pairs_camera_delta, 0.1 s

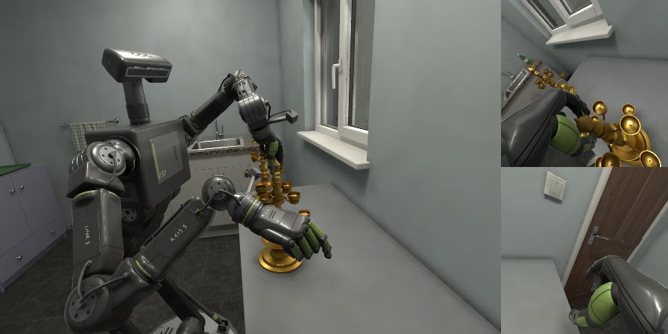R 122 177 506, 53 80 30, 72 -23 -65, 41, tips 15 8 124, 15 85 125, 6 43 74, -10 40 66, -22 39 60. L 79 3 786, 9 95 29, -41 30 -86, 34, tips 15 -22 124, 23 -71 125, 6 -71 125, -10 -41 65, -22 -38 59. Base. Camera 572, -8 -96 -28

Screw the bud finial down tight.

R: position x=+0 y=+0 z=+0 rotation rx=-0.1 ry=+0.0 rz=+0.0 thumb thumb_x=+0 thumb_y=+0 thumb_z=+0 index index_x=+0 index_y=+0 index_z=+0 middle middle_x=+0 middle_y=+0 middle_z=+0 ring ring_x=+0 ring_y=+0 ring_z=-1 little little_x=+0 little_y=+0 little_z=+0 | L: position x=+0 y=-1 z=-2 rotation rx=-1.7 ry=-21.3 rz=-6.2 thumb thumb_x=+0 thumb_y=+0 thumb_z=+0 index index_x=+0 index_y=-1 index_z=+0 middle middle_x=+0 middle_y=-1 middle_z=+0 ring ring_x=+0 ring_y=+0 ring_z=+0 little little_x=+0 little_y=+0 little_z=+0 | base forward=+0 left=+0 turn_left=+0.0
